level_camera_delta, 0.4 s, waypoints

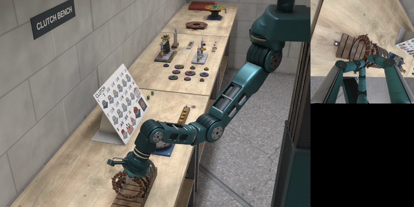R -104 882 1081, -24 86 46, 39 -35 85, 13, tips 0 -2 147, 19 11 153, -19 11 153. Base. Camera 1905, -1 47 88, 100 2 0

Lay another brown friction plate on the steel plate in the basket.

R490434536471499508502t500517487i494498498m505498498
